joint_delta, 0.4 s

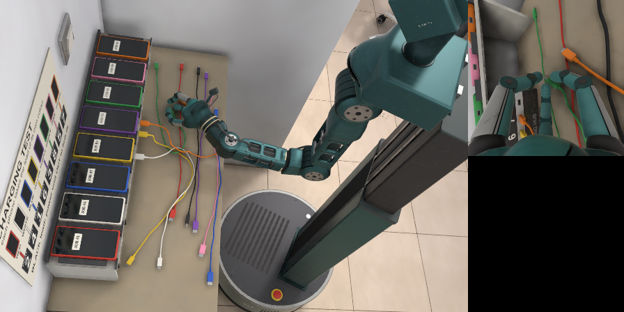R joints -16 -8 104 -93 -39 -82, 543 -5 34, 81 -22 -54, -45 33 -83, 16, tips 0 -16 153, 15 9 153, -13 8 153. Torso joints 663. Base. Camera 205 733 1228, 7 -49 -87, -89 -41 17

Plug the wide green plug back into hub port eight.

R522486513500515531499t500500500i499499500m500500500 B500500500
